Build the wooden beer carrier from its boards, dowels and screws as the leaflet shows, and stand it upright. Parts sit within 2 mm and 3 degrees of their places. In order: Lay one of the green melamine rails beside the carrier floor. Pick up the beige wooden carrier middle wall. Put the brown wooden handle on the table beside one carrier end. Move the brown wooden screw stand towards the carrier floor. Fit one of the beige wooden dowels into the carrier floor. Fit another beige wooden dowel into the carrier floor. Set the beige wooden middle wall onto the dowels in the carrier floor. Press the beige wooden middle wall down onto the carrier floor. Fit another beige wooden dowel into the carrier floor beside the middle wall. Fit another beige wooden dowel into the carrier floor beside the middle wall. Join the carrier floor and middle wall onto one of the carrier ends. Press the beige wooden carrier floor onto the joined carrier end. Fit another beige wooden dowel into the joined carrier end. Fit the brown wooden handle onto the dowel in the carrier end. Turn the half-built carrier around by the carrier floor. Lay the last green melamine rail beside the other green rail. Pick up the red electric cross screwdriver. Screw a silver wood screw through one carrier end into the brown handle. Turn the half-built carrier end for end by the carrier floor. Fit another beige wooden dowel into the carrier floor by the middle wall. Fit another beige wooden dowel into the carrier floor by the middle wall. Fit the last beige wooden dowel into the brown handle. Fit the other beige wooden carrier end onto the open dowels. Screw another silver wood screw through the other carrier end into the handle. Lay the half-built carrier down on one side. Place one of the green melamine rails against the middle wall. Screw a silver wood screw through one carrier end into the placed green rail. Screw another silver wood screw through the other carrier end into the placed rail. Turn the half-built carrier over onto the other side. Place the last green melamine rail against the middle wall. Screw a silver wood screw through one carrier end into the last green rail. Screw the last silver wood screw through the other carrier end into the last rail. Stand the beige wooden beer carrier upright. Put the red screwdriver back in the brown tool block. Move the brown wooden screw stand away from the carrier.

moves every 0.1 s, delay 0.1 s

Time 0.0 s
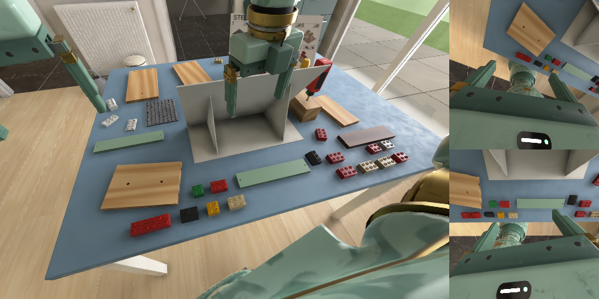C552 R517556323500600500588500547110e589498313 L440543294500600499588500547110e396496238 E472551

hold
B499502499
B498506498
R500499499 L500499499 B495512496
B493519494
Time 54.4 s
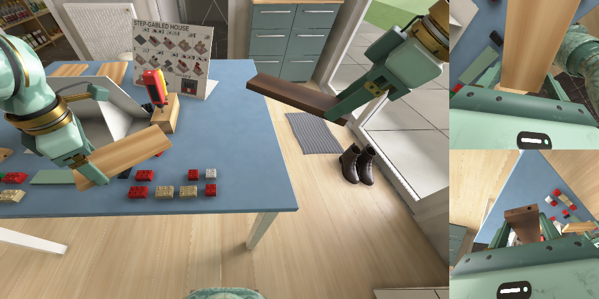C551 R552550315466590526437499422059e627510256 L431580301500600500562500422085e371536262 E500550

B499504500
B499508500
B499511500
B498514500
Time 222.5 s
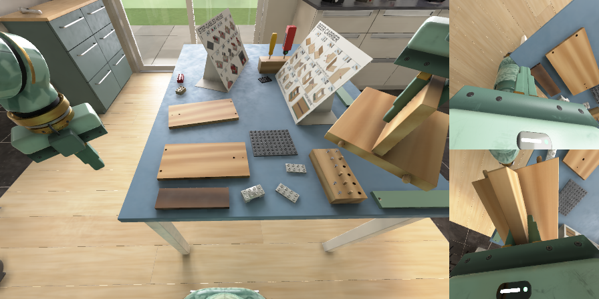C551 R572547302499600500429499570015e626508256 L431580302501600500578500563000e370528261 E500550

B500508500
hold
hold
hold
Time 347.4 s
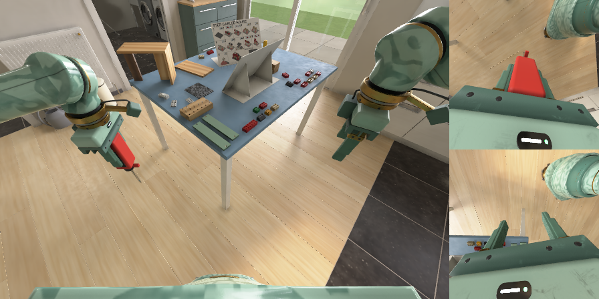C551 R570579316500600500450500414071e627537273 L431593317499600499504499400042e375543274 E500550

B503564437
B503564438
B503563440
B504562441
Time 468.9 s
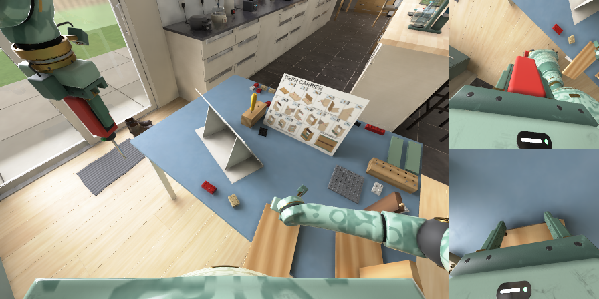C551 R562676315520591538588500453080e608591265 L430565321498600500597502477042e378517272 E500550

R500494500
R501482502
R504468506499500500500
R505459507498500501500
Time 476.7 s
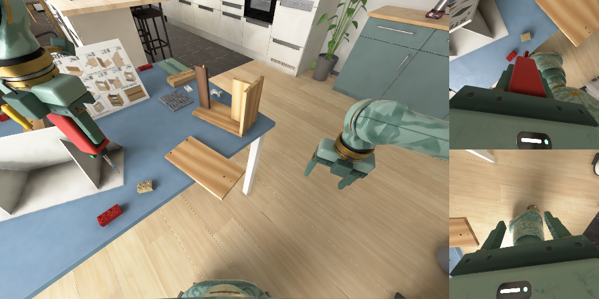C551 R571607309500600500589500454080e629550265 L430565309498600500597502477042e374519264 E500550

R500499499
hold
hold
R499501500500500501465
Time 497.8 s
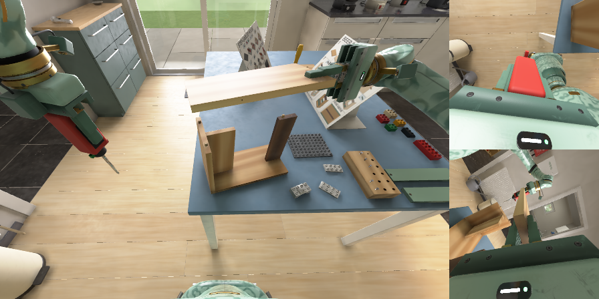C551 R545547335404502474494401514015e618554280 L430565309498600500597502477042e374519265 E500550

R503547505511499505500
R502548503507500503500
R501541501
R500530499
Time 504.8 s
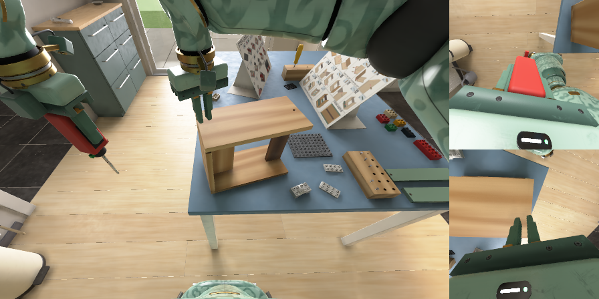C551 R487570331500600500414500449000e554515302 L430565309498600500597502477042e374519265 E500550

R500503499
R499508498
R498512498
R498512499
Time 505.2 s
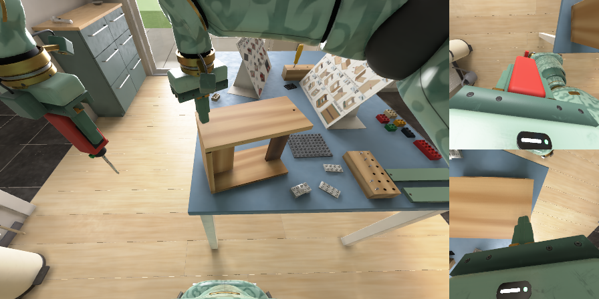C551 R487572330500600500414500449000e554516302 L430565309498600500597502477042e374519265 E500550

R498512499
R499513498
R500513499
R501513499
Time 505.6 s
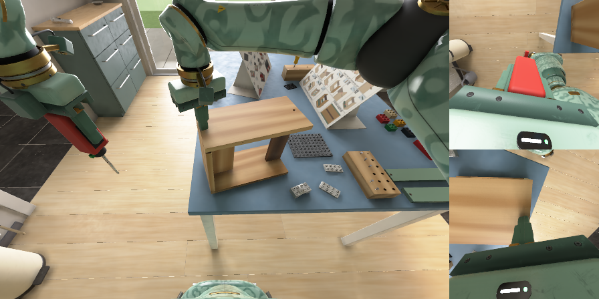C551 R486577330500600500414500449000e554520303 L430565309498600500597502477042e374519265 E500550

R501514499
R501514499
hold
hold
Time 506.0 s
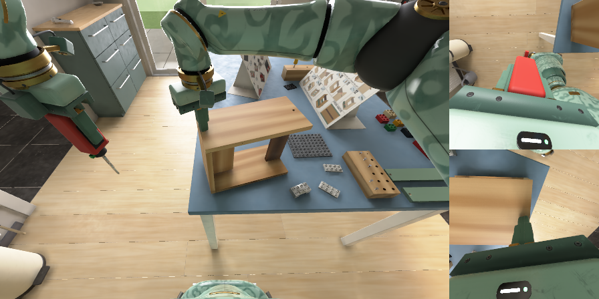C551 R486578331499600501414500449000e554520304 L430565309498600500597502477042e374519265 E500550

R501500499
R504488500
R519482505
R536483509
R547492512
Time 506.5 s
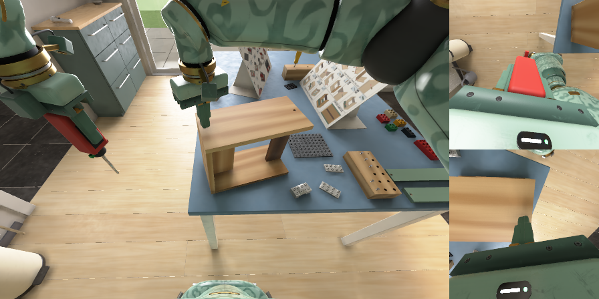C551 R489574331500600500414500449000e557517302 L430565309498600500597501477042e374519264 E500550

R551497515
R551499515
R551500514
R552500514
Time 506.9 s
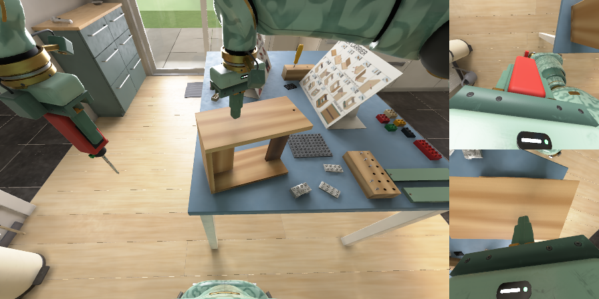C551 R510572337499600500414500449000e574516301 L430565309498600500597502477042e374519264 E500550

R552500514
R551499514
R547500513
R535506509
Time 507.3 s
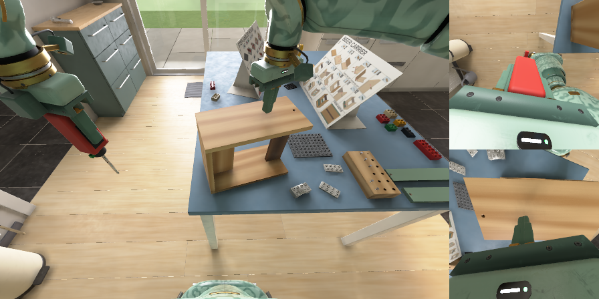C551 R531572343499600500414500449000e588516297 L430565309498600500597502477042e374519264 E500550

R521513505
R509516502
R503515500
R500513499
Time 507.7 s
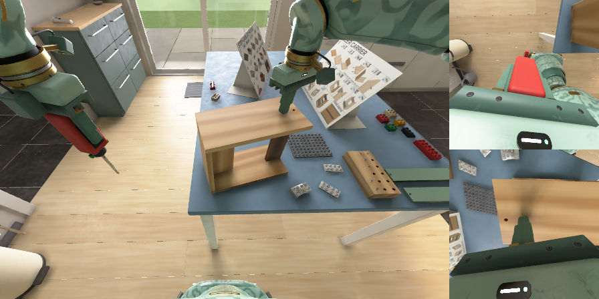C551 R542576346500600500414500449000e594519295 L430565309498600500597502477042e374519264 E500550

R500514499
R500514499
hold
hold
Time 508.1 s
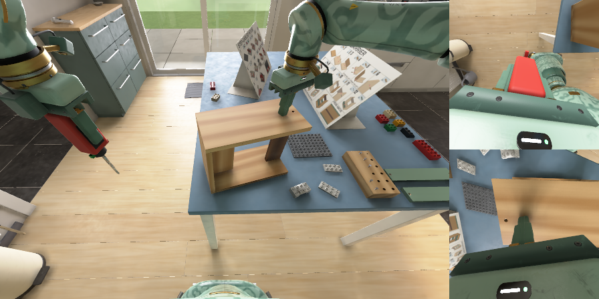C550 R542578347500600501414500449000e594520296 L430565309498600500597502477042e374519265 E500550

hold
R500501499
R500487499
R503470499499501500500
R508458497500503500500
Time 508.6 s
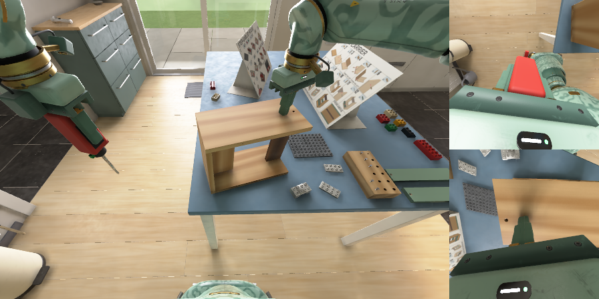C551 R542576346500600500414500449000e594518295 L430565308498600500597502477042e374519264 E500550

R522461495500507500500
R538471494500511500500
R550485493500514500500
R556495492500516500500
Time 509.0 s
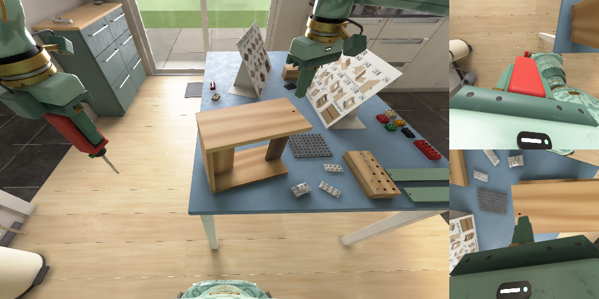C551 R554560345500600500409500459000e602510288 L430565309498600500597502477042e374519264 E500550

R557499491499517500500
R557500491499517500500
R558500492500517499500
R558501492500517499500
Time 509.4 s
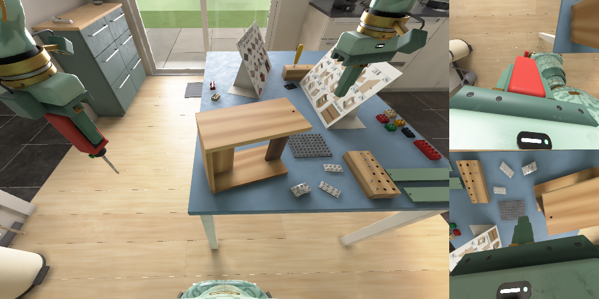C551 R578560342499600500402499483000e615513277 L430565309498600500597502477042e374519264 E500550

R557503491500516500500
R555508491500516500500
R551519493499515499500
R545531494499513499500
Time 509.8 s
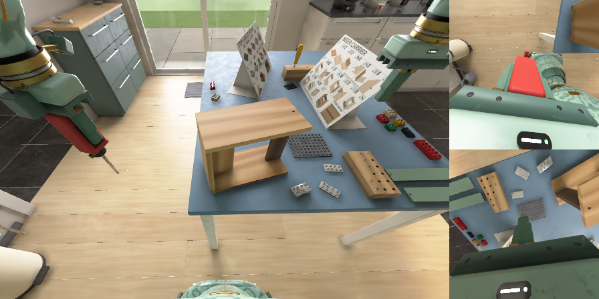C551 R598561339499600501400499503000e622515270 L430565309498600500597502477042e374519265 E500550

R537542494500511499500
R531547495500509500500
R527550495500508500500
R526550496501507499500
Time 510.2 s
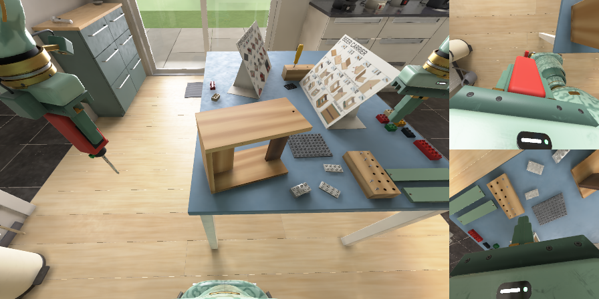C551 R615578337499600500402499520000e628524265 L430565309498600500597502477042e374519265 E500550

R525551496501507499500
R525550496500507500500
R522551496500507500500
R518550497501506500500
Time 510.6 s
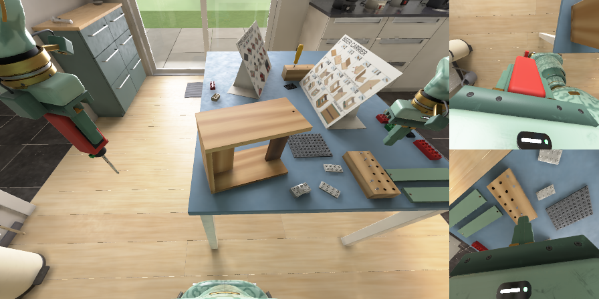C551 R627602335499600499405500532000e630535264 L430565309498600500597502477042e374519265 E500550

R511542498
R504532499
R500517500
hold
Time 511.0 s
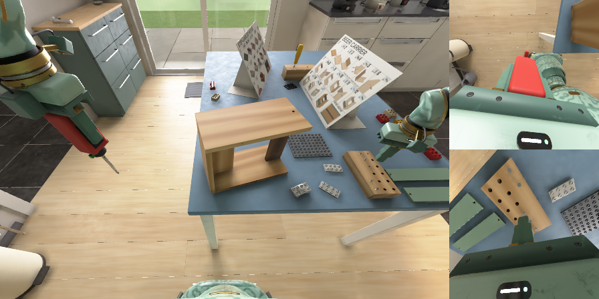C551 R631618334499600500407499536000e630540265 L430565309498600500597502477042e374519265 E500550

hold
hold
R500500500500500500522
hold
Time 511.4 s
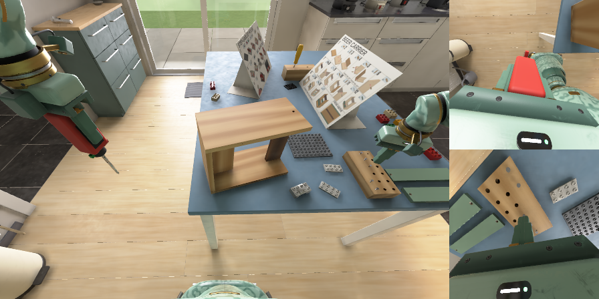C551 R631619335499600500407499536000e629541266 L430565309498600500597502477042e374519265 E500550

hold
hold
R500501499
R501509500
R502517502501500499500e496503507
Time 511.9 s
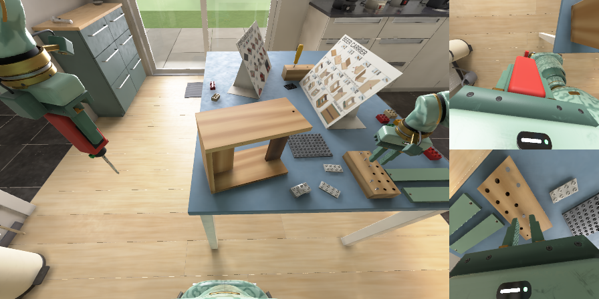C551 R631620335499600500407499536022e629542266 L430565309498600500597502477042e374519265 E500550

R501520502e496506506
R500516501e497506504
R500510499
hold
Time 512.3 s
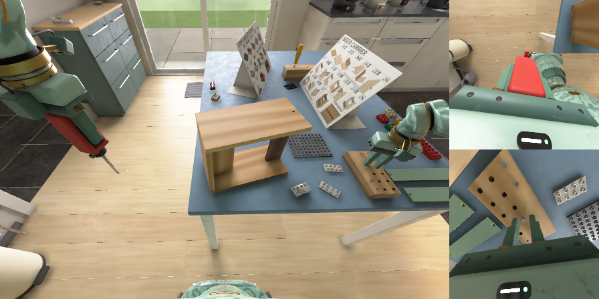C551 R631628335500600501407500536022e628544268 L430565309498600500597502477042e374519265 E500550

hold
hold
R500500499500500500478
hold
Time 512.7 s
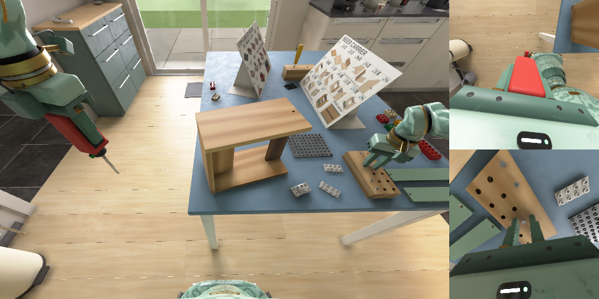C551 R631628335500600501407500536007e628544268 L430565309498600500597502477042e374519265 E500550

hold
hold
hold
hold
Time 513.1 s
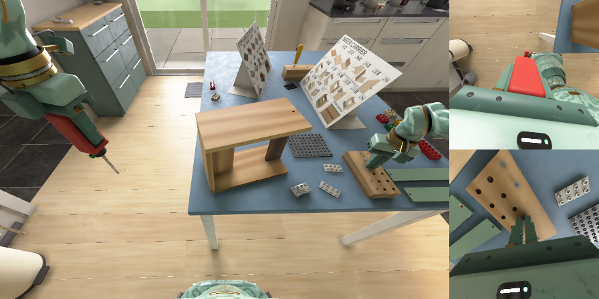C551 R631628335500600501407500536006e628544268 L430565309498600500597502477042e374519265 E500550

hold
R500487500
R500474500
R497463500500501500500
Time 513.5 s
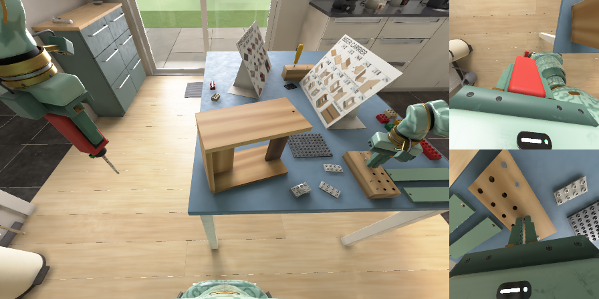C551 R631624335500600501407500536006e628543268 L430565309498600500597502477042e374519264 E500550

R491461501500503500500
R477462504500508500500
R463464506499513500500
R455466508499515500500
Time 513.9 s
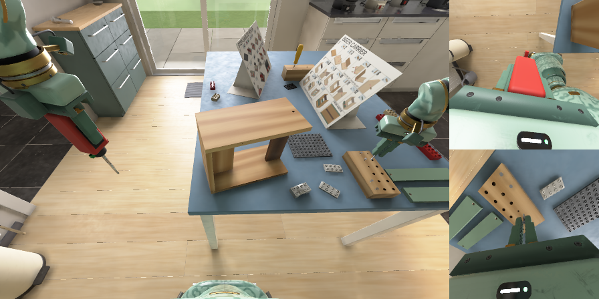C551 R622607337500600501411500546006e629536266 L430565309498600500597502477042e374519265 E500550

R453468508500516501500
R453469508500516501500
R453468507500516500500
R453468508500516500500
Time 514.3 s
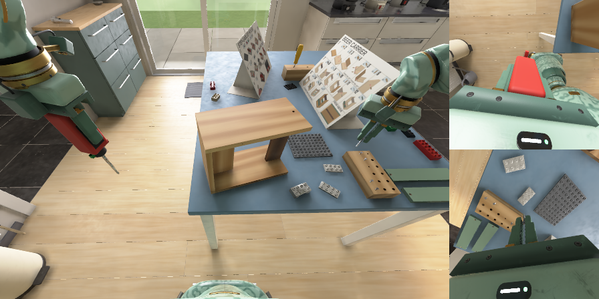C551 R603594340500600501424500565006e625531271 L430565309498600500597502477042e374519265 E500550

R453468508500516500500e482483521
R453468508499516501500e480483521
R453468507500516501500e479484520
R453468508500516500500e476484520
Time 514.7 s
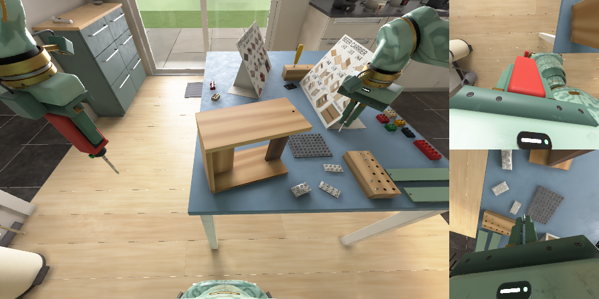C551 R583580343500600500442500581006e618523279 L430565309498600500597502477042e374519264 E500550

R453468508500516500500e473484521
R453469507500516500500e471484520
R453470507500516500500e468482519
R453471508500516501500e466483518
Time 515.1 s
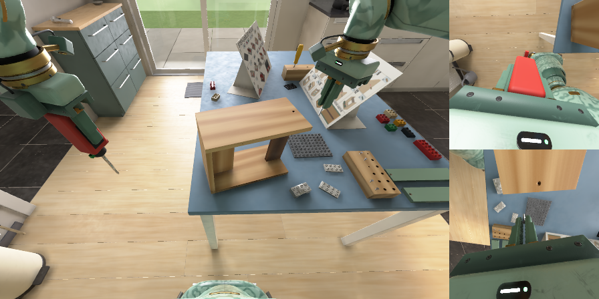C551 R563567347501600500463500593006e605516288 L430565309498600500597502477042e374519264 E500550

R457477507500515501500e468489516
R471497504500510500500
R487515502
R497516500
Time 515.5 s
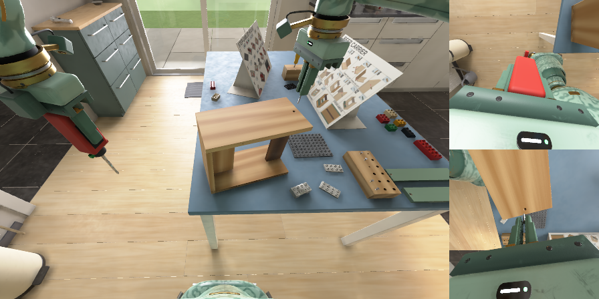C551 R550563349501600499477501597006e596514293 L430565308498600500597502477042e374519264 E500550

hold
hold
hold
R502503500502500500500
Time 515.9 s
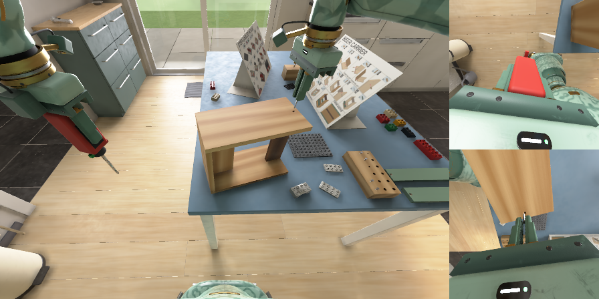C551 R550566349500600500477501597006e596516294 L430565309498600500597502477042e374519265 E500550

R503507500503500500500
R502507500
R501506500
R500505500
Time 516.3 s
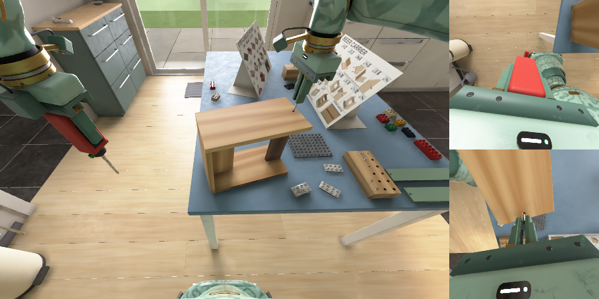C551 R550569349500600502477498597006e598517293 L430565308498600500597502477042e374519265 E500550

R500504499
hold
hold
R500500499
hold
